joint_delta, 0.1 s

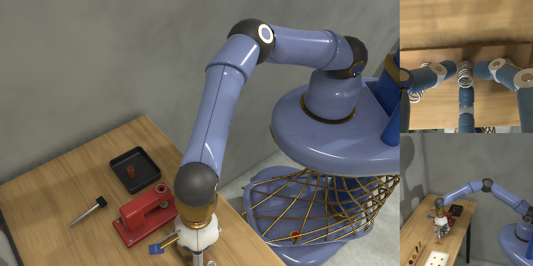R joints -15 62 54 69 131 -71 -19, 497 387 40, 1 0 -100, -6 -100 0, 23, tips 0 -21 145, 16 9 145, -17 10 145. Torso joints 472. Camera 526 709 771, -8 -67 -74, -99 12 0

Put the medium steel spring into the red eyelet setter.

R501499500503499502502503t500500500i500500500m499500501
